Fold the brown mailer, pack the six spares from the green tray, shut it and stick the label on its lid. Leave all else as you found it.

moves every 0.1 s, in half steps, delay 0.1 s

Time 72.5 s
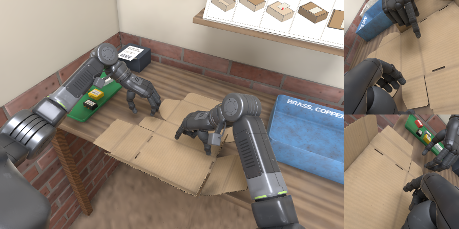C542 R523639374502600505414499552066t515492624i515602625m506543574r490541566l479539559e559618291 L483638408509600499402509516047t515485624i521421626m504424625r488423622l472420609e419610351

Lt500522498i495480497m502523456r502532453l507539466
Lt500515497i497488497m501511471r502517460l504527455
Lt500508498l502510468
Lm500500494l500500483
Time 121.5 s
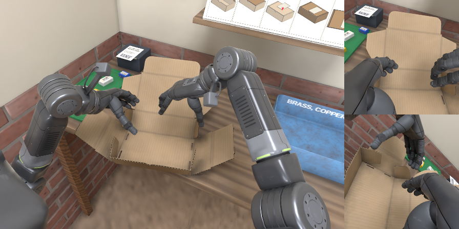C542 R510614377501600506408499538096t515488623i521606624m504606626r487607622l473601604e554597301 L480613378569573496510485402096t515524617i521383617m504382618r488382615l472386595e410640337

R462554513 L465486588471502504500i500505503m500505503l500504503e473430547
R479562505 L461494594469500506500t500493502m500502500
R492564502 L463500595468500505500t500502499m500501501
R499544497 L475500563479500503500t500499500i500501501
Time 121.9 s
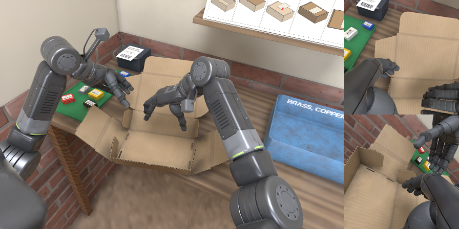C542 R501625381501600505407500536096t515488623i521606624m504606626r487607622l473602604e548601304 L473611396566572480509465407096t515518620i521387620m504387621r488387618l472390598e407627346

R502516497 L490500525492500502500t500492502i500506502m500504501
Lt500499500i500501500m500501500
L501498496t500502500
R501498496500498500500 Li500497499
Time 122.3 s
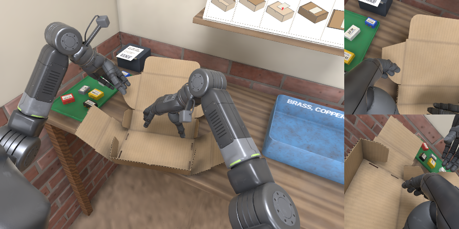C542 R501631381501600505407499536096t515488623i521606624m504606626r487607622l473602604e549605303 L470611404565570472509455411096t515514621i521392622m504389622r488387618l472390598e408621348

Lt500502500
hold
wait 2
R502496497 L502496497
R503494495 L503496495
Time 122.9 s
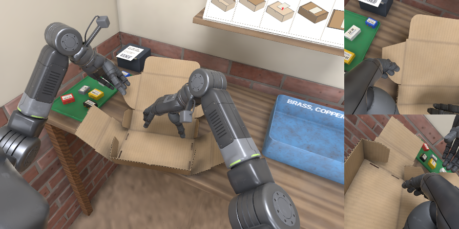C542 R501631380501600505406499535096t515488623i521606624m504606626r487607622l473602604e548605303 L470611404565571472510456411096t515518620i521389621m504388622r488387618l472390598e407621348

hold
hold
hold
hold
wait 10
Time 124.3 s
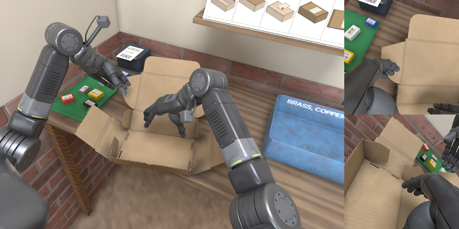C542 R501630380501600505406499535096t515488623i521606624m504606626r487607622l472603603e549605303 L470611403565571472510456411096t515518620i521389621m504388622r488387618l472390598e408621348

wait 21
R498500482498516499500e519502489 L499498494500498500500
R496502466495532497500 L499498490500496500500
R496502459493538496500 L501498488502496501500
R495500461492538497500 L501496488502496501500e488500499
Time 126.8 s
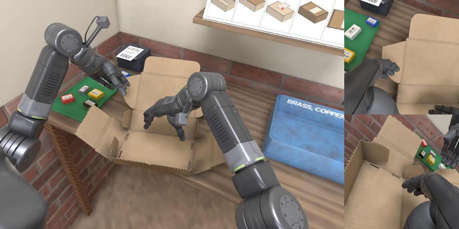C542 R501631377503600503410501545096t515488623i521606624m504606626r487607622l472603603e553606300 L470611403565571473511456411096t515518620i521389621m504388622r488387618l472390598e408621348

R494500462492538497500 L499498490500494500500e482498502
R494502462492538497500 L499498490e482498502
R495502461492538497500 L501498488500496500500e486498500
R495500461493540496500 L499496490500496500500e486496500
